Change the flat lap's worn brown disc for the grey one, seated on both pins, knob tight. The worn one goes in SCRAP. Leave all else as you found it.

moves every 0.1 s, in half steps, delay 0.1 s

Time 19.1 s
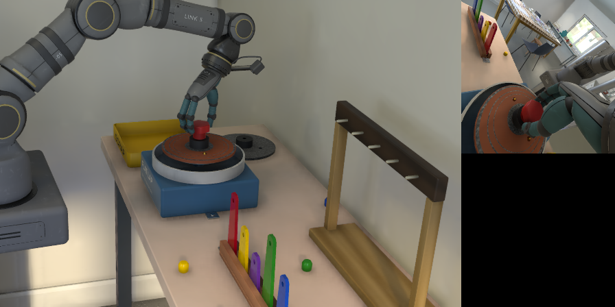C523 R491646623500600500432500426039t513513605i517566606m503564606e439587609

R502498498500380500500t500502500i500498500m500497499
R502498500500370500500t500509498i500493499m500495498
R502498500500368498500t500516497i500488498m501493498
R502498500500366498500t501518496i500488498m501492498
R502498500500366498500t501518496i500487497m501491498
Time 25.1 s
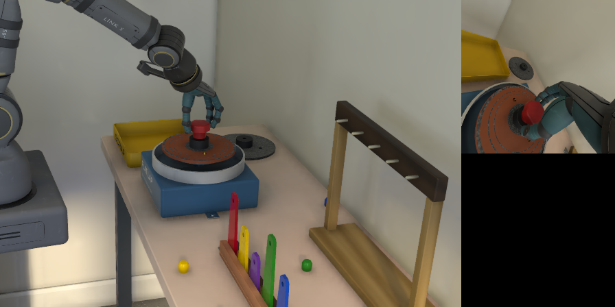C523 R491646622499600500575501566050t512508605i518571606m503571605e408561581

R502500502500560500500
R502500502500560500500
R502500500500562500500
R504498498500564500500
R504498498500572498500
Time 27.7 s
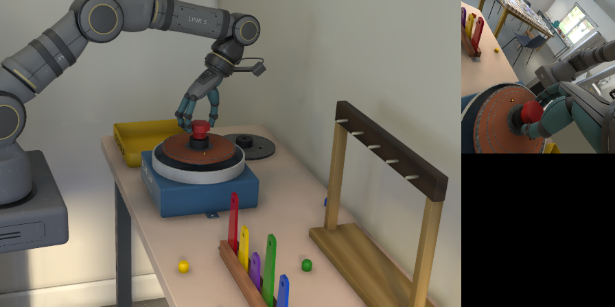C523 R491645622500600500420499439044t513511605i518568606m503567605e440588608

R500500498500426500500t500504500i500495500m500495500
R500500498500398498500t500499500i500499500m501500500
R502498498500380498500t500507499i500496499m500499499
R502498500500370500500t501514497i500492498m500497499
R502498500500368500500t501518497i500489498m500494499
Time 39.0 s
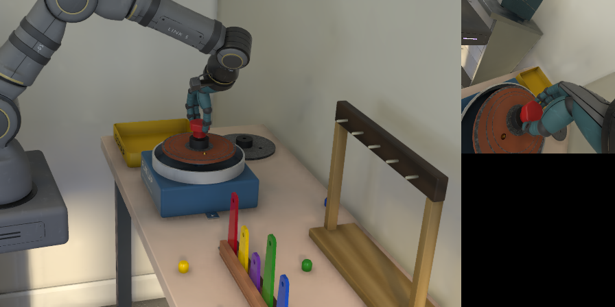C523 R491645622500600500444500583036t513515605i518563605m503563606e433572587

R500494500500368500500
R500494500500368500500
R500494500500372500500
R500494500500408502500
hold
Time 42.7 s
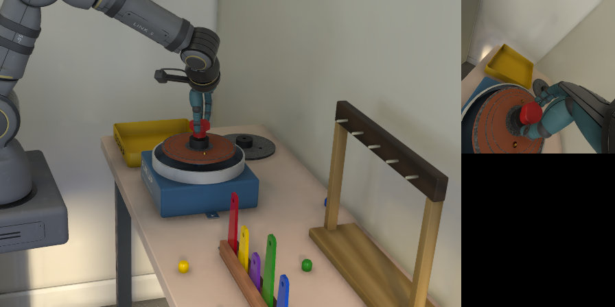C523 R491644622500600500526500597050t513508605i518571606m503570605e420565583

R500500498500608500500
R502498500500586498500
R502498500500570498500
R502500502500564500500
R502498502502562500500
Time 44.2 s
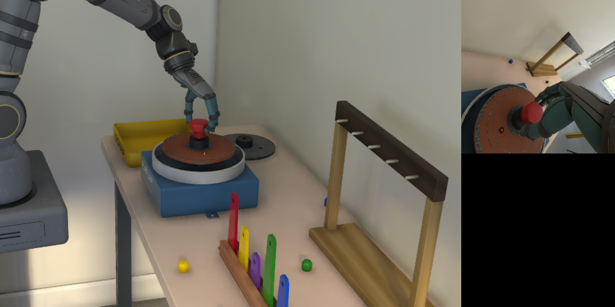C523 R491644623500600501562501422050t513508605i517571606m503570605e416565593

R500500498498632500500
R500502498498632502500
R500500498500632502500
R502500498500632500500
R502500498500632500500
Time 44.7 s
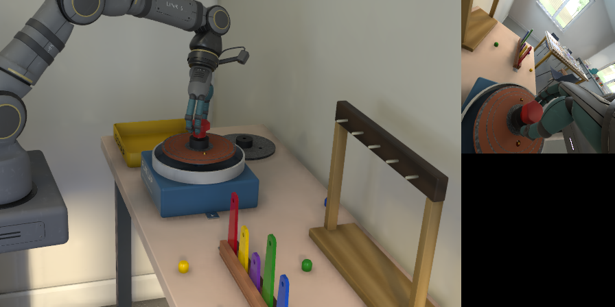C523 R491645623500600500463500407050t513508605i517571606m503570605e431579607

R502498498500602500500
R500498498500558502500
R500498498
hold
hold
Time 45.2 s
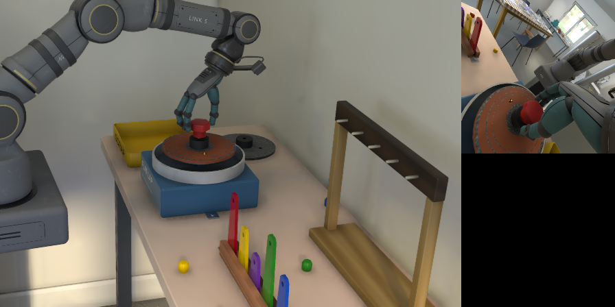C523 R491645623500600500419500441050t513508605i517571606m503570605e441588607

Rt500502500i500498500m500497500
R500498498500496500500t500503500i500497500m500495500
R500498498500488500500i500497500
R500500500500478500500t500504500i500496500m500495500
R500500500500452500500i500495500m500495500
R500500500500426498500t500504500i500495500m500495500
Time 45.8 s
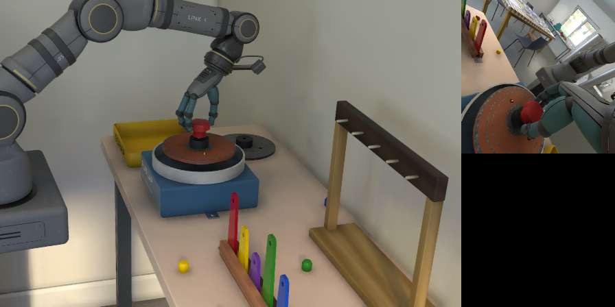C523 R491645622499600500423499436043t513511605i517567606m503565605e440587607

R500498498500398498500t500504500i500499500m501500500
R502498498500380500500t500500499i500498500m501499500
R502498500500370500500t500506499i500494499m501497499
R502498500500368500500t501513498i500490498m500494499
R502498500500366500500t502518496i500487497m500493498
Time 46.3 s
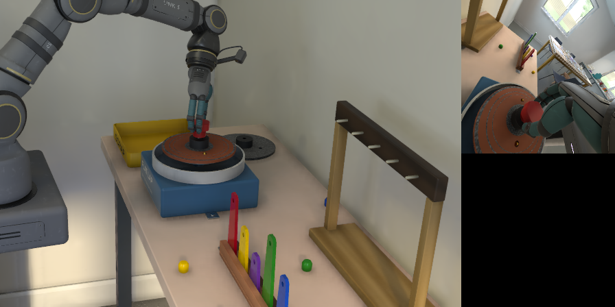C523 R491645622500600500489500401039t513513604i517565606m503564605e428577606

R502498500500366500500
R502498500500366500500t502519496i500488497m500493498
R502498500500368500500
R502498502502368500500i500488498
R500498502502372500500
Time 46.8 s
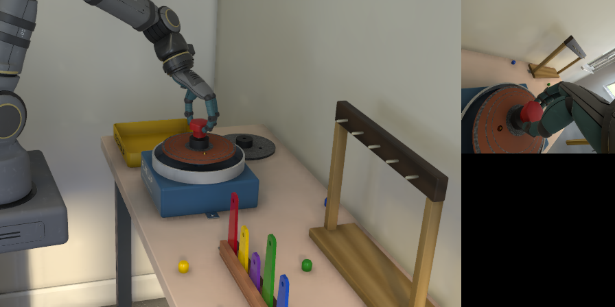C523 R491645622500600499581500441036t513514604i518563605m503562605e412564592

R500498502502390500500
R500500502500414500500
R500500502500430500500
R500500500500434500500
R500500500502436500500
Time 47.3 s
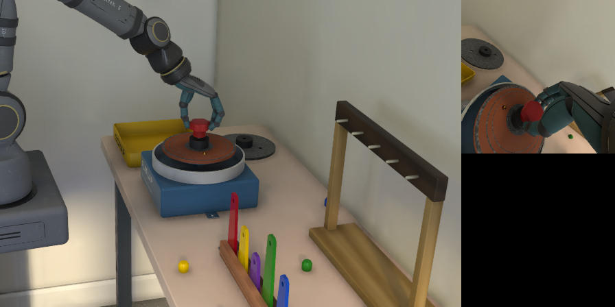C523 R491645622500600500598501518036t513515604i518564605m502563605e405561582

R500498500502438500500
R500498502500438500500
R500498502500438500500t500517496i499486497m501492498
R500498502500422502500
R500498502502398502500
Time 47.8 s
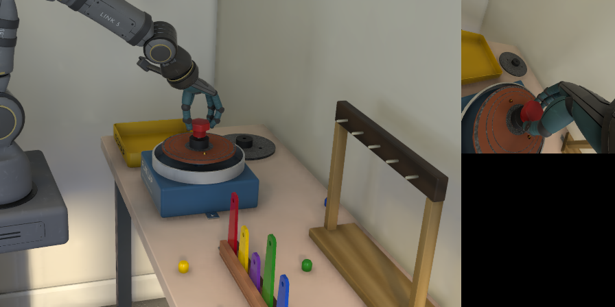C523 R491645622500600499579500562036t513515604i518564605m503563605e406561581

R500496502502376502500
R500496502502366500500
R500496500502364500500
R500496500502366500500
R500496500502368502500
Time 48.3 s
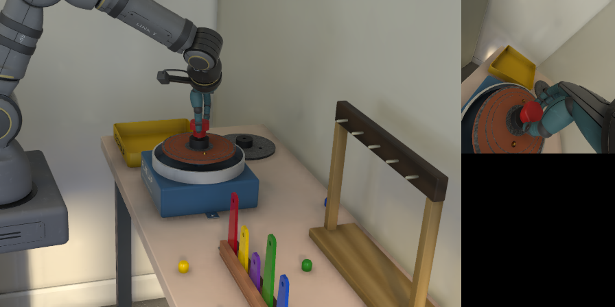C523 R491645622500600499499501600036t513514604i517563605m503562605e423567585

R500494498500368500500
R500494498500368500500
R500494498500366500500
R500494498500366500500
R500494498500368500500
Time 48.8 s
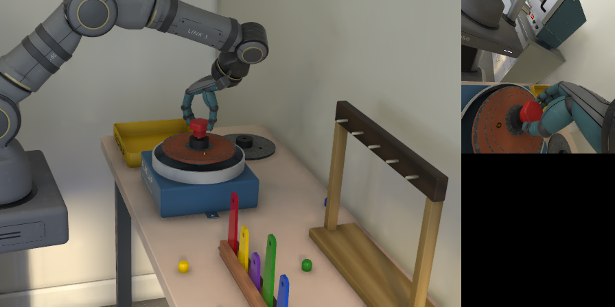C523 R491644623500600500413500549036t513514604i517563605m503562605e442581591

R502494498498398500500
R502494498498442500500
hold
hold
hold
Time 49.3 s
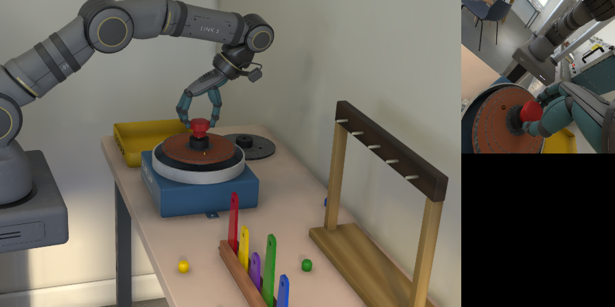C523 R491644622499600500401499485036t513515604i517564605m503562605e446588597

R500500498500500500500
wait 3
R502496498t500514497i500490498m501494498
R502494500500504498500t500506499i500496499m500498499
R502494500500512498500t500499500i500501500m500501500
R502494498500524498500i500501500m500501500
R500494498500548500500t500498500i500501500m500501500
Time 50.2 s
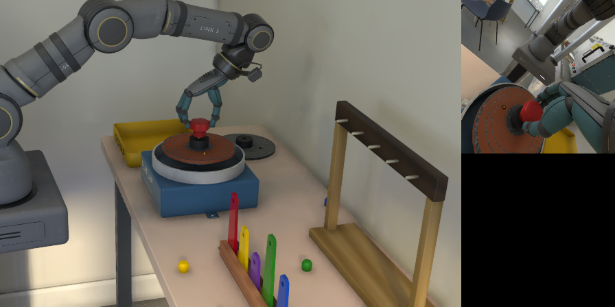C523 R491644623500600500401500487038t513514604i518565605m503563605e446588597

R500496500500574500500t500497500i500501500m500501500
R500498500500602500500t500495500i499504500m500505500
R500500500500620500500i500505500m500506500
R500498498502630500500i500503500
R500498498502632500500
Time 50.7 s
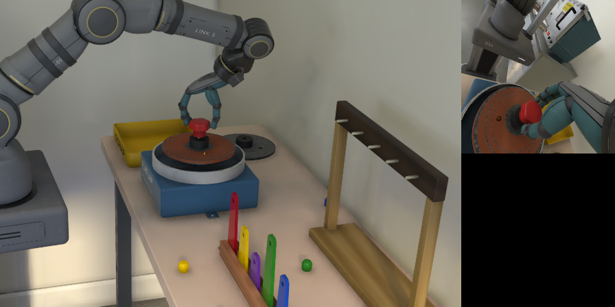C523 R491644623500600499411501546047t513509604i517569605m503568606e443581590

R500498498502632500500
R500500498500632502500m501500500
R502500498500632502500
R500500498500632500500
R500500498500632500500
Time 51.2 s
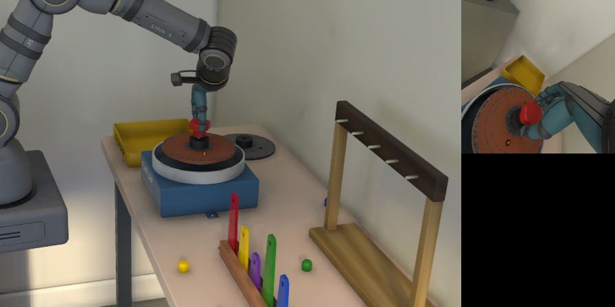C523 R491644623500600500495500600050t513508604i517570605m503571606e425567584

R500500498500630500500
R502500498500608500500
R502500500500586498500
R502500500500570498500
R502500502500564500500
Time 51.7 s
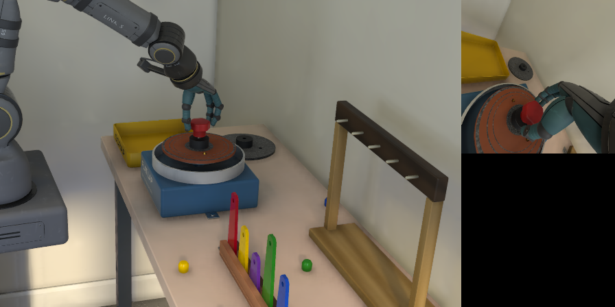C523 R491644622499600500576501565050t513508604i517570605m504570606e407561581

R502498502500562500500
R502500502500562500500
R502498500500564498500
R504498498500566498500
R504498498500580498500
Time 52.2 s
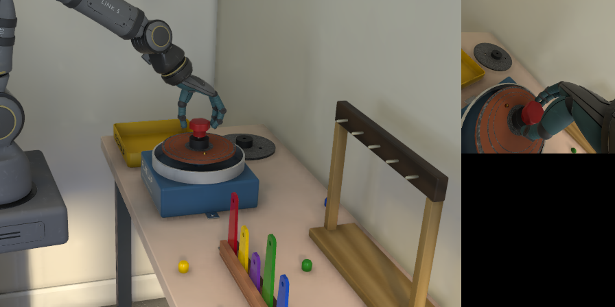C523 R490644623499600500598501522050t513508604i517570605m504570606e404561582

R504500498500604500500
R504498500500622498500
R504498500500632498500
R502500500500634498500
R500502498500634500500
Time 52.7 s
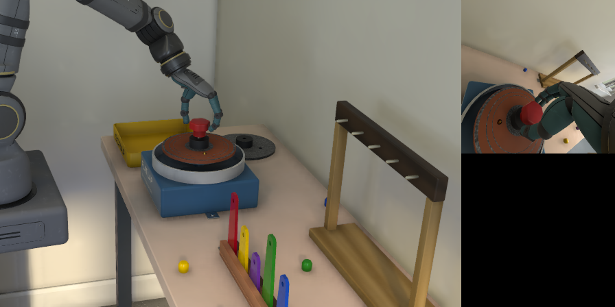C523 R491644622500600500584500445050t513508604i517570605m504570606e412563590

R500502498498634500500
R500502498498634502500
R500500500498632502500
R500500498500632500500
R500500498500632500500
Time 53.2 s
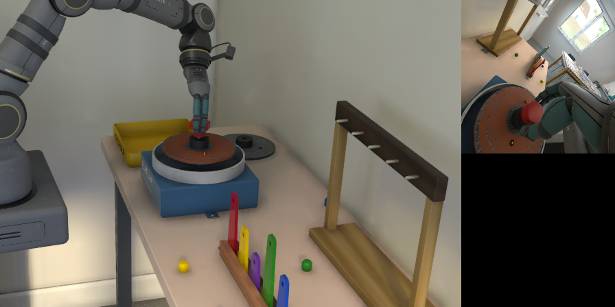C523 R491644623500600500493500400050t513508604i517570605m504570606e429576604

R502500498500632500500
R502498498500602502500
R502498498500558502500
hold
hold
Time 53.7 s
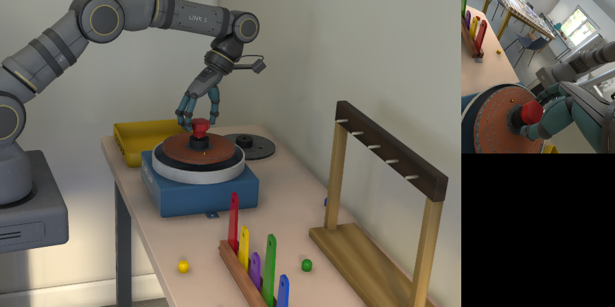C523 R491644623500600500420500440050t513508604i517570605m504570606e441587606

hold
R500498498500498500500t500504500i500497500m500496500
R500498498500496500500t500506500i500495500m500495500
R500498498500488500500m500495500
R500500498500478500500t500505500i500495500m500494500
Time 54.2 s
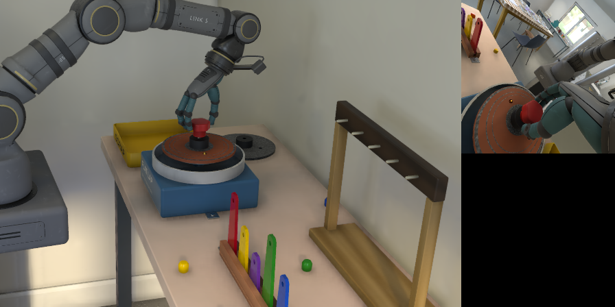C523 R491644622500600500420500440043t513512604i517567605m504567606e441588606

R500500500500452500500t500504500i500495500m500494500
R500500500500426498500t500499500i501500500m500494500
R500500500500398498500t500505499i500496499m500498499
R502500500500380500500t500512498i500492498m500497498
R502500500500368500500t500519497i500488498m500495498
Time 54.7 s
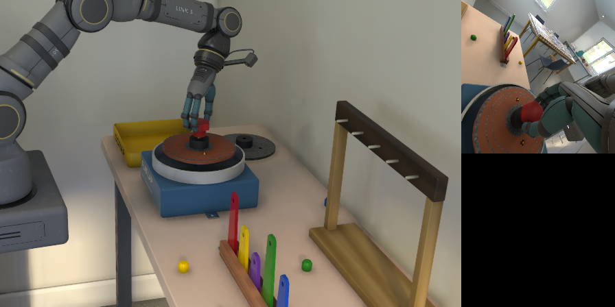C523 R491644622500600500459500409038t514513604i518565605m503563606e435582607

R502498500500366500500t500517497
R500498500500366500500t501517497i500488498m500493499
R502498498500368500500
R502498498500368500500
R502500500500368500500t501517496m501493498
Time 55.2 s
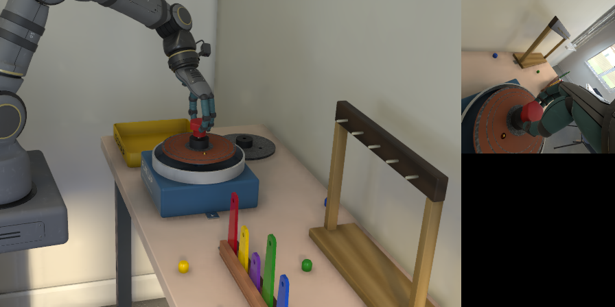C523 R491644622500600500559500419036t513515604i518564605m503563605e419568598

R500500500500366500500
R500500500502370500500
R500500500502390500500
R500500500502414500500
R500500500500430500500
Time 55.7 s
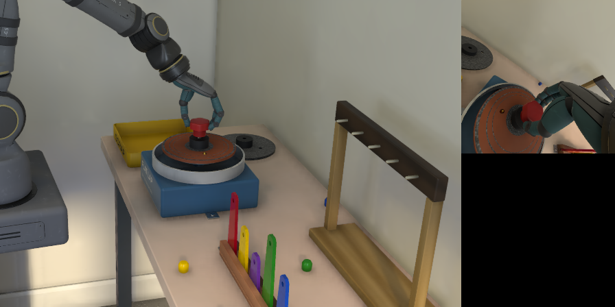C523 R491644622500600500600500502036t513515604i518564605m504563605e406561583

R500500500500436500500
R502500500500436500500
R502500500500436500500
R502500500502436502500
R502498500502436502500
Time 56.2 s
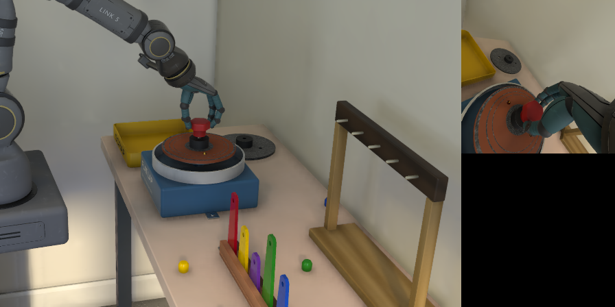C523 R491644622500600499586500551036t513515604i518564605m504563605e405561581

R502498502502420502500
R502498502502396500500
R502498502502376500500
R502496502502366502500
R502496502502366502500
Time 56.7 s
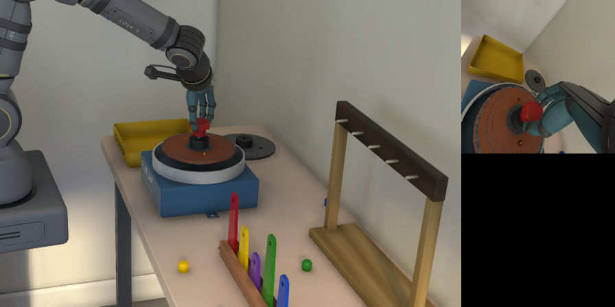C523 R491644622501600499529501596036t513515604i518564605m504563605e414563583

R502498500502366502500
R502498500502366502500
R500498500500366502500
R500500500500368502500
R500500500500368500500
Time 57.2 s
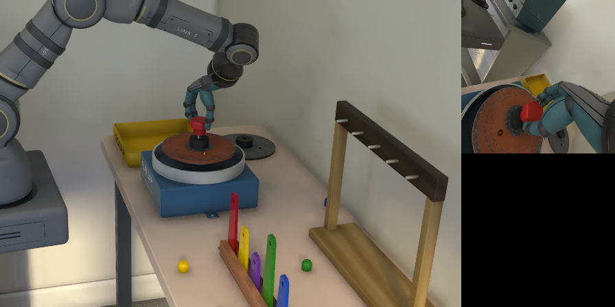C523 R491643622500600500431500572036t513515604i518564605m504563605e436575587

R500500498500368500500
R500498500500370500500
R500498500500402500500
R500498500498446500500
R500498500
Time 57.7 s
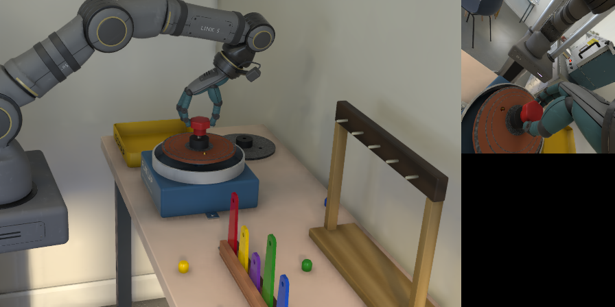C523 R491644622500600500401500488036t513515604i518564605m504563605e446587596

hold
hold
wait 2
R500494498500506500500
R500488498500514500500
R500480498500524500500
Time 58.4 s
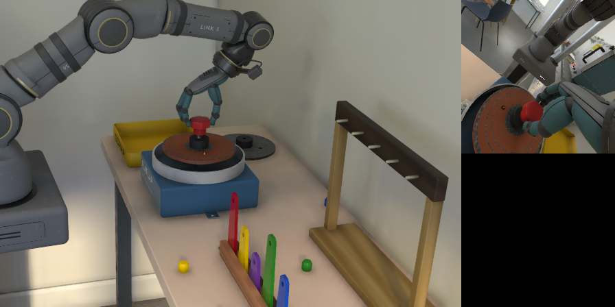C523 R491643623500600500401500485036t513515604i518564605m504563605e446588597

R500476498502532500500
R500476496502538500500
R500478492500542502500t502517497i498488498
R499478476500544502500e483474479
R497478456500546500500
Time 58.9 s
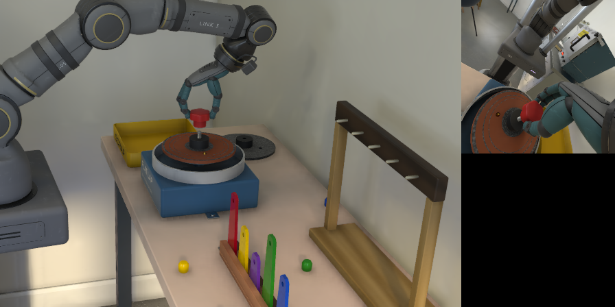C523 R491639622500600500401500510036t513515604i518564605m504563605e445585593

R496482428500546500500
R495488408500546500500
R492494398500544500500
R492498398500544500500
R492498400500544500500
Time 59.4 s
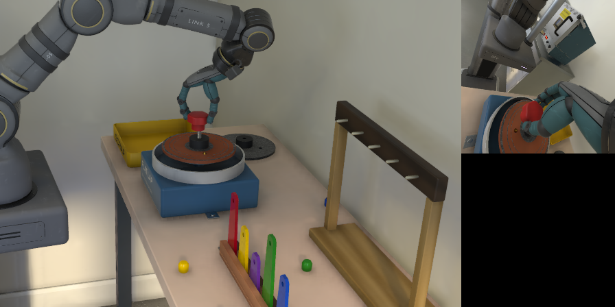C523 R490635606500600500410500544036t513515604i517564605m504563605e439576585

R492500402500544500500
R495502406500544500500
R495506412500544500500
R496514422500544500500
R494526434498544500500
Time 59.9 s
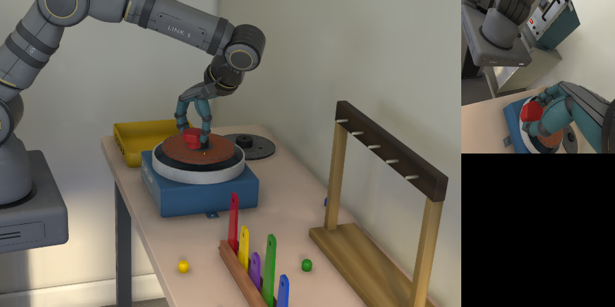C523 R488636585500600501431500573036t513515604i517564605m504563605e433571576

R495540446498544502500
R498554458498544500500t500518496
R498570468500544500500
R499582478500546500500
R499592488500544500500
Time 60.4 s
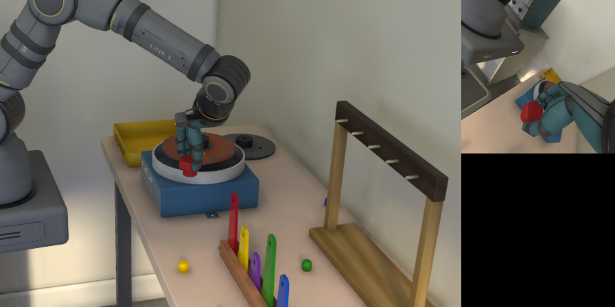C523 R487646573500600500461500592036t513515604i517564605m504563605e431571572

R500596496500544500500
R500596498500542500500
R500588500500540500500e520514499
R500574500498534500500
R500556500498526500500
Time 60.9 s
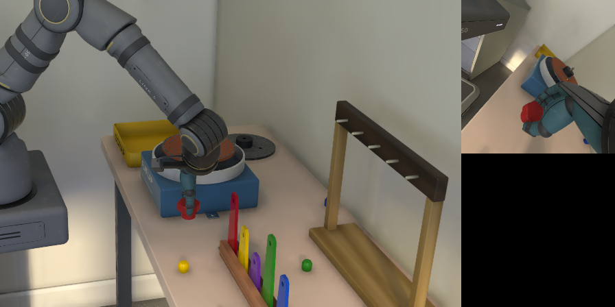C523 R487667571499600501494499600036t513515604i517564605m503563605e435573570

R500538500500516498500
R502528500500508498500
R500522502
R502518502
R500512500
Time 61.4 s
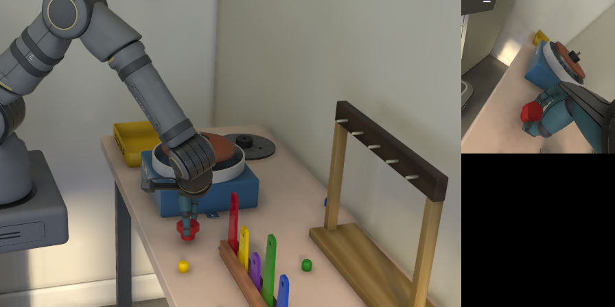C523 R487677571500600500506500600036t513515604i517564605m503563605e438576569

hold
hold
hold
hold
R500500500
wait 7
Rt501513498i500492499m500496499
R500502500t500504500i500498500m500499500
Rt500499500i500501500m500501500
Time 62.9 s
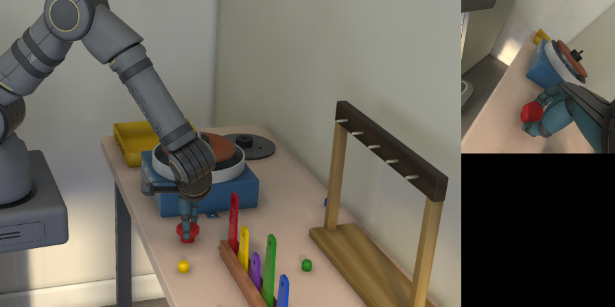C523 R487678571500600500506500600036t512514604i517564605m503563605e438576569

Rt500499500i500501500m500501500
Rt500498500i500502500m500502500
R502498500t500498500i500502500m500503500
R502480500t500494500i500507500m500507500
R502458500502504502500t500491500i500509500m500510500
R500434500504514506500
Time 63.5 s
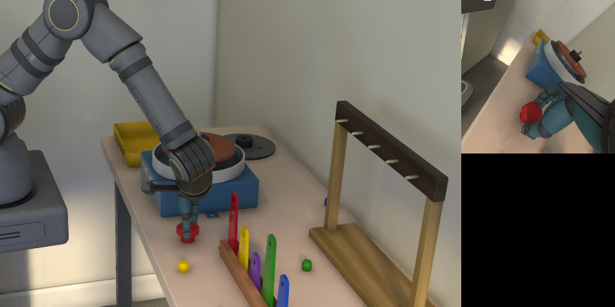C523 R487676571500600500506500600047t512509605i517569606m503569605e438576569

R502418500509524510500t500496500
R502404500511532513500
R504400500511538515500
R502402508511540517500
R503412516513540517500
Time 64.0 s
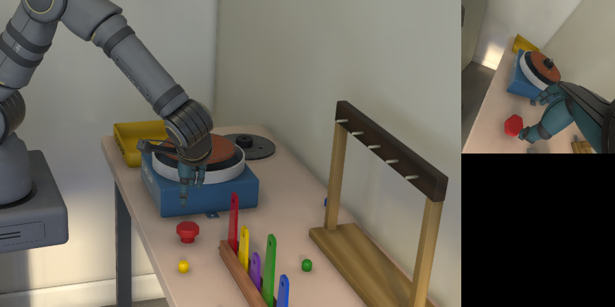C523 R487657571492599507528495596059t512504605i517575605m503575605e429569570

R504426532513538517500
R507440544513540515500
R507458558513540515500
R508474572513540515500
R507488584513538517500
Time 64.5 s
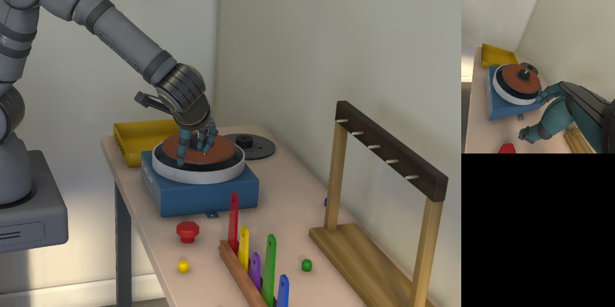C523 R488642581484597521557492581059t512504605i517575605m503575605e419564573

R508496596511538517500
R508498600511540517500
R508500604511540515500
R508502604513540515500
R508502602513540515500
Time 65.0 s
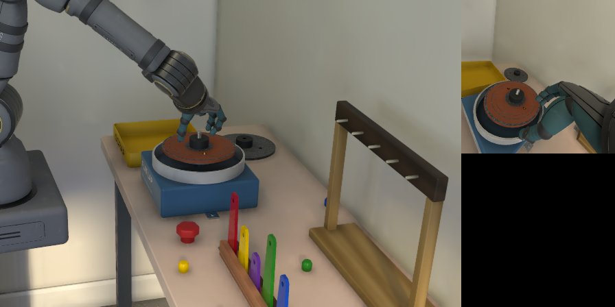C523 R489641603480592535580495559059t512504605i517575605m503575605e412562577

R507510592513538515500
R506516576511532513500
R505528552506522508500
R504534530
R503526512
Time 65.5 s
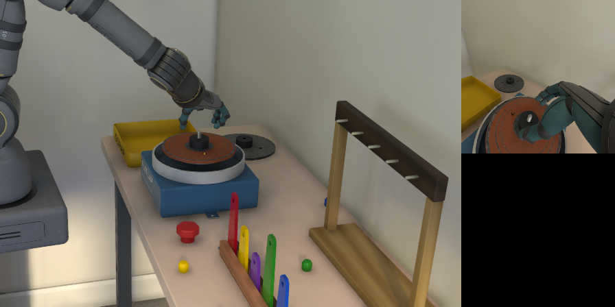C523 R491645621481587546593500538059t512504605i517575605m503575605e411562579

hold
hold
hold
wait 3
R500516500t501505500i500496500m500495500
R500530500
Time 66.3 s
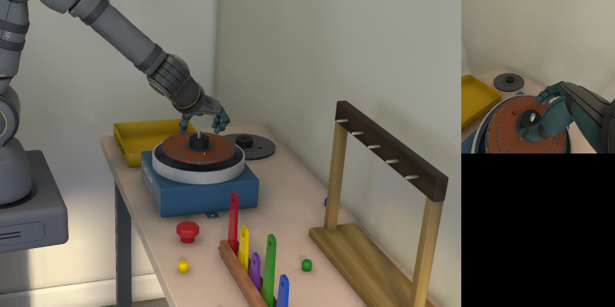C523 R491647622482587546593499537059t512504605i517575605m503575605e413562580

R502536500t500505500i500496500m500495500
R502528500t500505500i500496500m500495500
R502516500t500504500i500496500m500495500
Rt500504500i500495500m500495500
Rt500504500i500495500m500495500
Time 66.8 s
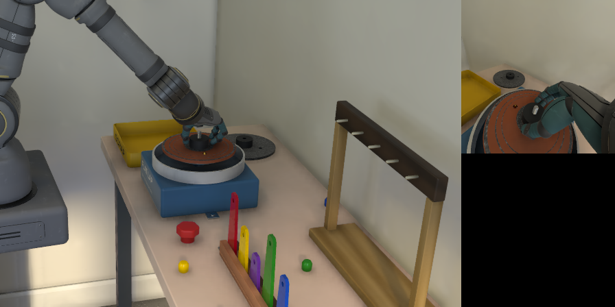C523 R491653622482587546593499537044t513511605i517568605m503567605e417564581

Rt500504500i501495500m500495500
Rt500499500i501495500m500495500
Ri500495500m500495500
Ri500494500m500499500
Ri500494500m500501500
